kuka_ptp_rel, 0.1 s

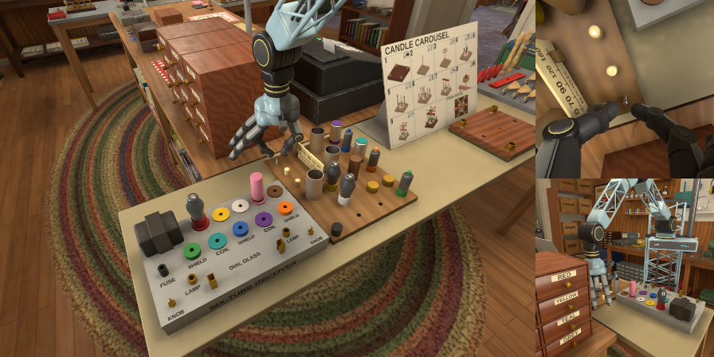R joints 27 51 6 85 -7 43 -58, 767 -302 64, 1 0 -100, 77 64 1, 16, tips 0 -21 176, 30 125 156, 0 19 178, -30 125 156. Torso joints 506. Camera 398 239 560, 44 -59 -68, -82 -58 -3

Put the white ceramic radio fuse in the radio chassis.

PTP_REL {A1 -0.08, A2 0.45, A3 -0.04, A4 -0.11, A5 -0.04, A6 -0.32, A7 0.07}
GRIP(16.2)
